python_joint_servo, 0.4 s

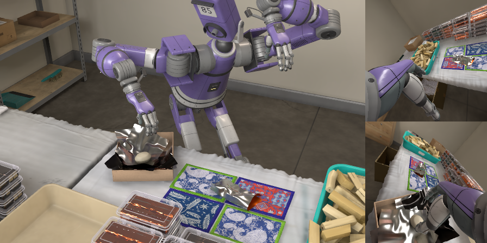R joints 116 124 -69 132 108 -59 -10, 327 -400 142, 0 -1 -100, 95 31 0, 71, tips 15 4 125, 21 90 126, 4 90 126, -12 91 122. L joints 160 36 -66 119 -81 111 -96, 394 77 350, 0 0 -100, -100 0 0, 96, tips 15 12 123, 21 -106 124, 4 -106 125, -13 -107 122. Torso joints 259. Camera 1684 -754 1018, -80 29 -52, 35 94 -1
right.servo_j([2.031, 2.169, -1.203, 2.309, 1.892, -1.029, -0.172])
right.gripper.move(0.071)
right.move_thumb(0.015, 0.004, 0.125)
right.move_index(0.021, 0.090, 0.126)
right.move_middle(0.004, 0.090, 0.126)
right.move_ring(-0.012, 0.091, 0.122)
left.servo_j([2.801, 0.629, -1.144, 2.080, -1.409, 1.937, -1.670])
left.gripper.move(0.096)
left.move_thumb(0.015, 0.012, 0.123)
left.move_index(0.021, -0.106, 0.124)
left.move_middle(0.004, -0.106, 0.125)
left.move_ring(-0.013, -0.107, 0.122)
torso.move(0.259)

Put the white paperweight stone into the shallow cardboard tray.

right.servo_j([2.036, 2.180, -1.146, 2.330, 1.925, -1.068, -0.145])
